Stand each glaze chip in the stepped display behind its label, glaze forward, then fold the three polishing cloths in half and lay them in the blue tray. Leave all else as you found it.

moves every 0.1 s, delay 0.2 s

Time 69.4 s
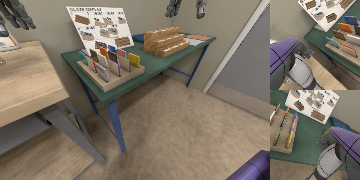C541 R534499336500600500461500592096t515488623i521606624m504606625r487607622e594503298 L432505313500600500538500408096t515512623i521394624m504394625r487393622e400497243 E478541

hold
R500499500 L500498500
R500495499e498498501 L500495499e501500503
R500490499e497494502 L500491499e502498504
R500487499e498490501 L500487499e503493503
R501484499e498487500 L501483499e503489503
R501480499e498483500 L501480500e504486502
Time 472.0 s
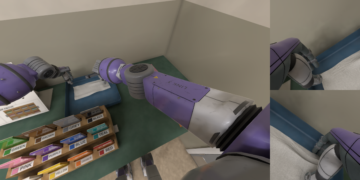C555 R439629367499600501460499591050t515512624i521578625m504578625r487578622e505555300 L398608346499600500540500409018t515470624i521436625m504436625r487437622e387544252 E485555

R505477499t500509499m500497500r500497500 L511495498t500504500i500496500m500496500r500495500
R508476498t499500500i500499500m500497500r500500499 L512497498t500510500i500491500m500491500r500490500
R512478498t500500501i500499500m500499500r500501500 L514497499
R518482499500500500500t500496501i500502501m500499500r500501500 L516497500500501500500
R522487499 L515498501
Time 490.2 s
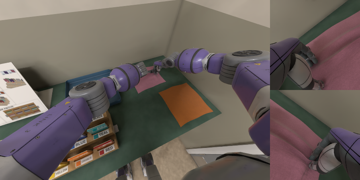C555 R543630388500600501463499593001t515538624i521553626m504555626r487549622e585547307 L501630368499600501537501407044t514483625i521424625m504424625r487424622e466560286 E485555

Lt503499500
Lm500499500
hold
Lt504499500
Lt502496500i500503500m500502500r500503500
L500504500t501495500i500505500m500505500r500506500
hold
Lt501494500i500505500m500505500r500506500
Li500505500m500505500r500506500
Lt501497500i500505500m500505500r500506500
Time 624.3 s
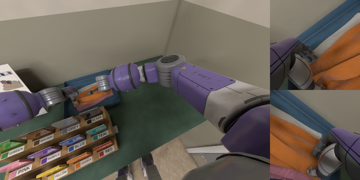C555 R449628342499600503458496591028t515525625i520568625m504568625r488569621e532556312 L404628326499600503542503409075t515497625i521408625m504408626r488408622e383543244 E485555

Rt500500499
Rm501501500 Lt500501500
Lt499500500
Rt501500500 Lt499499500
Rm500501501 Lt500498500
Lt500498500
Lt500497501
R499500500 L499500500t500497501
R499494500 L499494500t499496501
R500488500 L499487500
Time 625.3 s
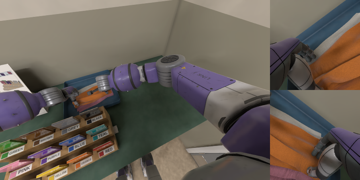C555 R449628342499600503458496591028t515525624i520568625m504568625r488569621e532556312 L404629326499600503542503409082t515503624i521406625m504407625r488407622e383543244 E485555

R500483501 L500482500t500498500
R500480501t499500500m500500499 L500479499
R500480502499500500500m500499499 L499479497499500500500
R500480502498499500500 L499479496
R501480503498500499500 L499480495499500500500
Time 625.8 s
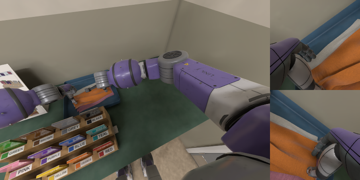C555 R449621342499600503458496591028t516525624i520568625m504569626r488569621e533552314 L404621325499600503542503409078t515499625i521406625m504407625r488407622e382540242 E485555

R501481503 L499481495499500499500
R500483503499500499500 L499483495499500499500
R500487502 L499486496499500500500e498490497
R500492501499500500500 L499493498499500500500e499493499
hold
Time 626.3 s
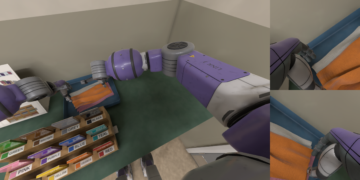C555 R450610343500600501458499591028t515525624i520568625m504568625r488569621e534546316 L403610323500600501542501409078t515499624i521406625m504407625r488407622e380535237 E485555

hold
R500501500 L500500500
hold
hold
L500504499t500495500i500506500m500505500r500505500
L500509499t500489500i500511500m500511500r500511500
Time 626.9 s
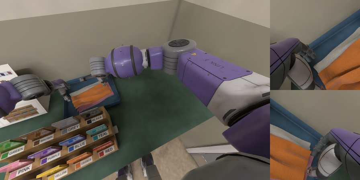C555 R450608344500600500458500591028t515525624i520568625m504568625r488569621e535544316 L403608322500600500542500409078t515499624i521406625m504407625r488407622e379534237 E485555

L500511498t500489500i500512500m500512500r500512500
L500511498t500489500i500512500m500512500r500512500
L500511499t500490500i500512500m500512500r500512500
L500511499t500490500i500512500m500512500r500512500
L500510498t500491500i500505500m500506500r500505500
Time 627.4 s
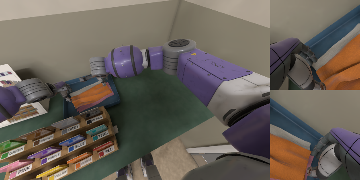C555 R450608344500600500458500591028t515525624i520568625m504568625r488569621e535544316 L403613321500600500542501409050t515486625i521421625m504421626r488421622e380535237 E485555

L500510498t500501500m500501500r500504500
L501511498t500495499i500505499m500503499
L501510499501500500500t500498500i500503500m500502500
L500505500t500495499m500502499
Lt501488497i500506499m500504499
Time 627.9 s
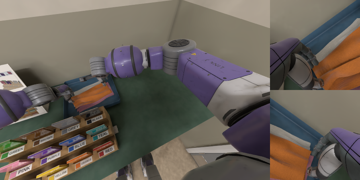C555 R450608344500600500458500591028t515525624i520568625m504568625r488569621e535544316 L403619320500600501542501409031t515478624i521432625m504431625r488431622e380538238 E485555

Lt500498500i500501500m500501500
Lt500494499i500503499m500502500
Lt499505502i500496501m500498501
hold
L500501500t500507501i500495500m500496500r500498500
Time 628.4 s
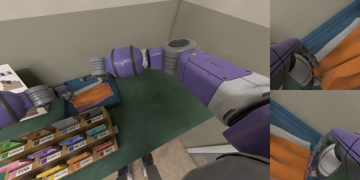C555 R450608344500600500458500591028t515525624i520568625m504568625r488569621e535544316 L403620320500600501542501409021t515470623i521435625m504433625r488431622e380539238 E485555

L500503500i500497500m500497500
L500506500r500498500
L500507500
L500507500
L500507500
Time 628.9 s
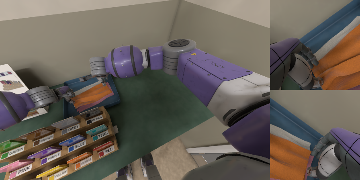C555 R450608344500600500458500591028t515525624i520568625m504568625r488569621e535544316 L403622320500600501542501409032t515477624i521430625m504430625r488429622e381539238 E485555

L500507500
L500504500
hold
hold
L500502500
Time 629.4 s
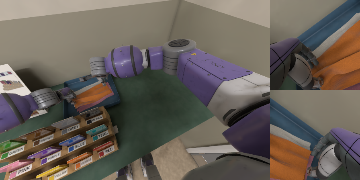C555 R450608344500600500458500591028t515525624i520568625m504568625r488569621e535544316 L403625320500600501542501409032t515477624i521430625m504429625r488429622e381541239 E485555

L500505500
L500507500
L500507500
L500505500
L500503500
L500502500
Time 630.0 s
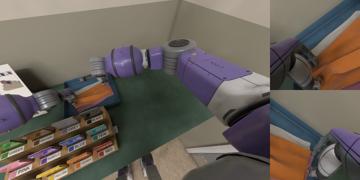C555 R450608344500600500458500591028t515525624i520568625m504568625r488569621e535544316 L403627320500600501542501409032t515477624i521430625m504429625r488429622e382542239 E485555

hold
hold
Lt500501500
Li500499500
hold
hold
L500502500
Lm499499501
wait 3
Lt500505500i500495500m500494500r500496500
L500501499t500512500i500488500m500486500r500490500
Lt500515500i500486500m500483500r500489500
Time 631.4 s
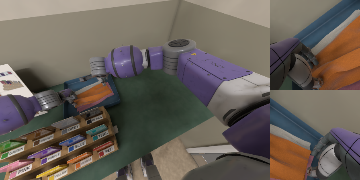C555 R450608344500600500458500591028t515525624i520568625m504568625r488569621e535544317 L403628321500600501542501409032t515477624i521429625m503430625r488429622e382543240 E485555

Lt500514500i500491500m501486500
Lt501509500i500499500m501491500
Lt501505500
L500501500t501496500i500501500m500498500r500502500
Lt500484500i500505500m500504500
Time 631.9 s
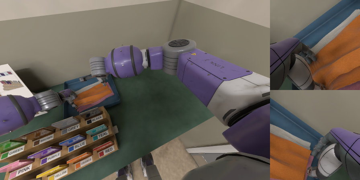C555 R450608344500600500458500591028t515525624i520568625m504568625r488569621e535544316 L403628320500600501542501409064t515493624i521416625m504412625r488417622e382543240 E485555

Lt501475497i500509499m500508499
L500501501t501475496i500511499m500509499
Lt501484497i500509499m500509500r500505500
Lt500495499m500507500r500507500
Lt500502501r500508500
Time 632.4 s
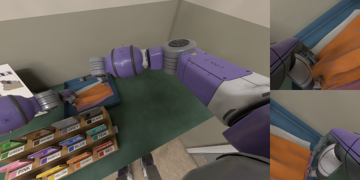C555 R450608344500600500458500591028t515525624i520568625m504568625r488569621e535544317 L403628321500600501542501409036t516472622i521425625m504418624r488419622e382543240 E485555

Li500501500m500504500r500506500
Lt499504502r500505500
Lt499504502
Lt499504501i500499500r500502500
L500501499i500500501r500502500
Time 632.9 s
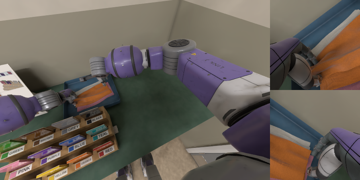C555 R450608344500600500458500591028t515525624i520568625m504568625r488569621e535544316 L403628321500600501542501409027t516470622i521430625m504425625r488429622e382543240 E485555

hold
Lt500502501
Lt500502501
Lt500502501i500499500
Lt500506501i500495500m500497501r500495500
Lt500514501i500489500m500492501r500487500
Lt500519500i500485500m500488500r500487500
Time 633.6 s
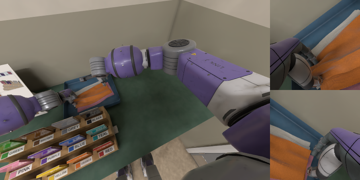C555 R450608344500600500458500591028t515525624i520568625m504568625r488569621e535544316 L403628321500600501542501409031t515473624i521429625m504425625r488432622e382543240 E485555

Lt500518500m500489500r500487500
Lt500514499m500492500r500491500
Lt500509499m499494500
Lt500506499i500499500
Lt500502500
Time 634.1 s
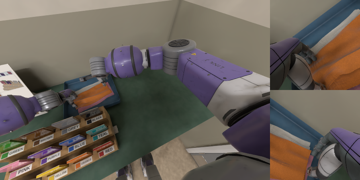C555 R450608344500600500458500591028t515525624i520568625m504568625r488569621e535544317 L403628320500600501542501409064t515493624i521414625m504414625r488415622e382543240 E485555

Lt500497501
Lt500494501i500502500m500501500r500504500
L500501500t501488501i500505500m500503500r500505500
Lt501484500i500509500m501505500
Lm501505500r500503500
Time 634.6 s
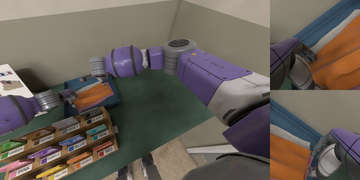C555 R450608344500600500458500591028t515525624i520568625m504568625r488569621e535544317 L403628320500600501542501409069t515496624i521413625m504411625r488413622e382543240 E485555

Lt500493499m500506500r500505500
Li500505499m500506500r500508500
Lm500506501r500508500
Lt500501500i500503500
Lm500503500r500504500
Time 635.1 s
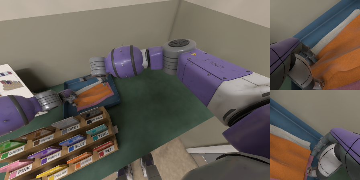C555 R450608344500600500458500591028t515525624i520568625m504568625r488569621e535544316 L403628320500600501542501409046t516481624i521422625m504418625r488422622e382543240 E485555

L500501500
Lt500503500i500498500m500499500r500498500
Lt499511501i500490501m500492501r500488500
Lt500517501i500482501m500485501r500481500
Lt500517500i500483500m500485500r500481499
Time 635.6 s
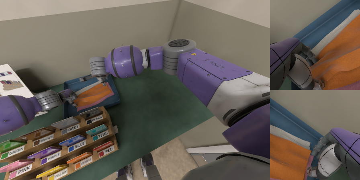C555 R450608344500600500458500591028t515525624i520568625m504568625r488569621e535544316 L403628320500600501542501409046t515483624i521424625m504421625r488426622e382543240 E485555

Lt500513499i500486499m500487500
Lt500509498i500491498m500491499
Lt500503500r500498500
Lt500499501i500500499
Li500503500
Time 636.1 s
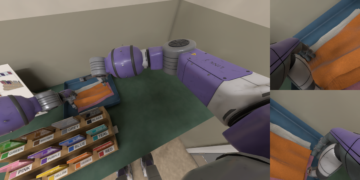C555 R450608344500600500458500591028t515525624i520568625m504568625r488569621e535544316 L403629320500600501542501409086t515504624i521402625m504403625r488405621e382543240 E485555

Lt500496500i500504501m500500501r500503500
Lt500491501i500506502m500504501r500504500
Lt501485501i500509502m500506501r500504500
Lt501486501i500509501m500506500
Lt500491500i500506500r500502500
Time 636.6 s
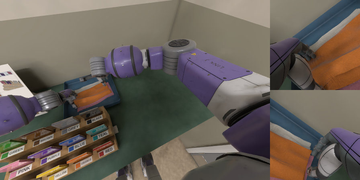C555 R450608344500600500458500591028t515525624i520568625m504568625r488569621e535544317 L403628320500600501542501409078t515498625i521406626m504403625r488408621e382543240 E485555

Lt500498499i500502499m500503500r500503500
Lt500502499i500501499m500502500r500504500
Li500502499m500504500r500506500
Li500503500m500505500r500506500
L500501500r500505500
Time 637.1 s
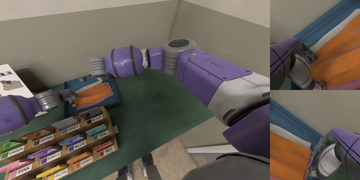C555 R450608344500600500458500591028t515525624i520568625m504568625r488569621e535544316 L403628321500600501542502409063t515489625i521413625m504408625r488412621e382543240 E485555

L500499500m500503500r500504500
R501498500 L500493500
R502495499 L500487500
R502493498 L500481500t500503500i500498500r500497500
R503492498 L500478499t500509500i500493500m500495501r500489500
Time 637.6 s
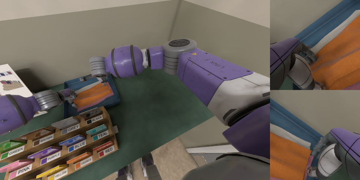C555 R450608344500600500458500591028t515525624i520568625m504568625r488569621e535544317 L403627320500600501542501409060t515490625i521416626m504413625r488419621e382543239 E485555

R504492498 L500478497499499500500t500511500i500490500m500492501r500486500
R505492498 L500478496m500493500
R506491497 L500478496
R506492496 L500478496
R505493496 L501479495
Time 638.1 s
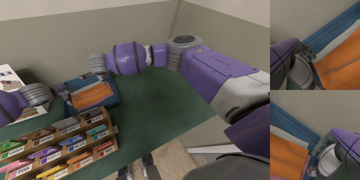C555 R452603342500600500458500591028t515525624i520568625m504568625r488569621e537542317 L403615319500600501543501410079t515500625i521406626m504406626r488405621e380538236 E485555

R505493497 L500479495
R504494497 L500479495e498489494
R504495497 L500480496499500500500
R504496497 L500483497
R503497498 L501488497
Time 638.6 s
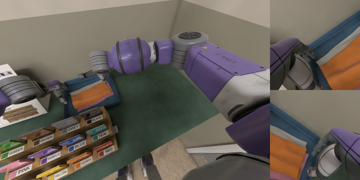C555 R455600340500600500458500591028t515525624i520568625m504568625r488569621e541540318 L403603316499600501543501410081t515501625i521406626m504405625r488405621e378533231 E485555

R501498499
L500498500
hold
hold
R502494500t500495500i501505500m500505500r500505500 L500495499t500505500i500495500m500495500r500495500
R504487500t500489500i501511500m500511500r500511500 L499488498t500510499i500490499m500489500r500489500
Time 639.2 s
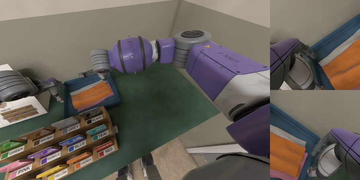C555 R456598340500600500458500591028t515525624i520568625m504568625r488569621e542539318 L404598315500600500543500410081t515501625i521406626m504405625r488405621e377531229 E485555

R507479501t500484500i500515500m500516500r500516500 L499481497t500510498i500490499m500489500r500492500
R509475501t500482500i500517500m500517500r500515500 L499477496r500494500
R510473501t500482500i500517500m500517500r500517500 L499475496500501499500r500497500
R510473500t500483500i500516500m500517500r500515500 L498474495
R512473499500501500500t500483499i500514500m500517500r500517500 L497473495
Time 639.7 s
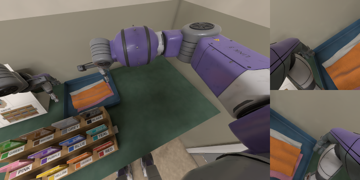C555 R459588340500600500457500591064t515507624i521587625m504587625r488586622e545534319 L403589314500600500543500410096t515512623i521396625m504394625r488394622e377529227 E485555

R515474498500502500500r500512500 L498473493
R519476497500502499500i500506499 L498473491
R522479496500502499500 L497474489
R522481496500503500500 L497476488
R522482495500503500500 L497477488
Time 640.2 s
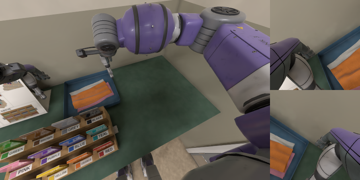C555 R467574339500600500460500592096t515488623i521605624m504606625r488607622e553526320 L402575310500600500542500409096t515512623i521396625m504394625r488393622e376525221 E485555

R521482495500503500500 L497479489
R518485496499503500500 L497482490
R514488498 L498485492
R510492498500501499500 L498489495
R506496499500501499500 L499495498
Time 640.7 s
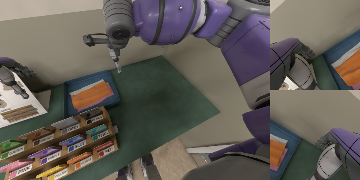C555 R479565337499600500465500594096t515488623i521606624m504606625r488607622e563521318 L400563304500600500542500409096t515512623i521396625m504394625r488393622e376524214 E485555

hold
L500500500
hold
hold
E512501
E538504
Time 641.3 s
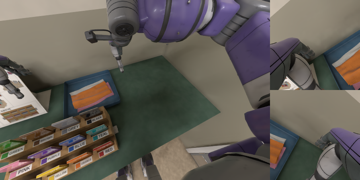C555 R481563336500600500466500594096t515488623i521606624m504606625r488607622e565520317 L400561303500600500542500409096t515512623i521396625m504394625r488393622e376523213 E485555

E572506
E600508
E611509
E604509
E577506
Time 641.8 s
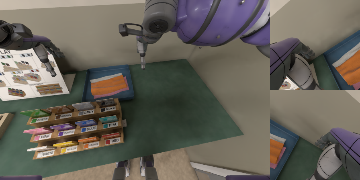C556 R514563338500600500496500600096t515488623i521606624m504606625r488607622e588520294 L426560331500600500512500401096t515512623i521396625m504394625r488393622e376523252 E503556

hold
hold
hold
hold
hold
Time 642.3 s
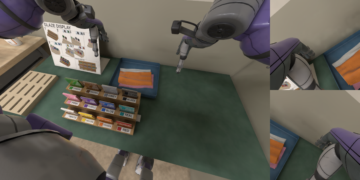C558 R547563328500600500529500596096t515488623i521606624m504606625r488607622e603519262 L462560350500600500479500402096t515512623i521396625m504394625r488393622e389522292 E522558

hold
hold
hold
hold
hold
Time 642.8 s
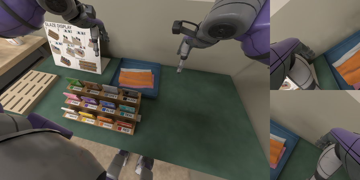C558 R547563328500600500529500596096t515488623i521606624m504606625r488607622e603519262 L462560350500600500479500402096t515512623i521396625m504394625r488393622e389522292 E522558

hold
hold
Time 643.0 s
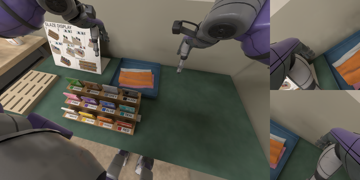C558 R547563328500600500529500596096t515488623i521606624m504606625r488607622e603519262 L462560350500600500479500402096t515512623i521396625m504394625r488393622e389522292 E522558

hold
hold
hold
hold
hold
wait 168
done
